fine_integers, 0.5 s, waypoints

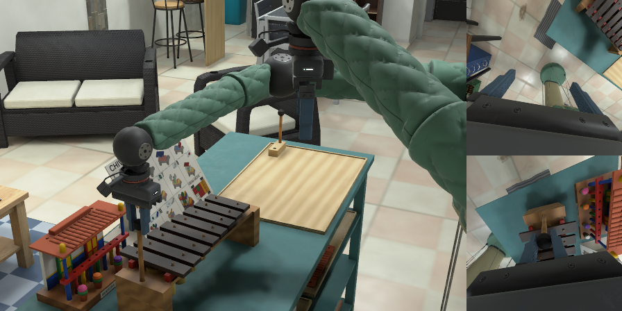R 953 108 276, 0 0 -100, 89 -45 0, 26. L 589 319 635, 0 0 -100, 0 -100 0, 110. Base. Camera 644 1303 1003, 6 -91 -41, -100 -7 0
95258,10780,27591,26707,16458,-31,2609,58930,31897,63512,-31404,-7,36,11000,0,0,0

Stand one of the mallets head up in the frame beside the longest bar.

95278,10875,25123,26704,16454,-48,110,58917,31905,63513,-31397,-7,41,11000,-1,-2,1
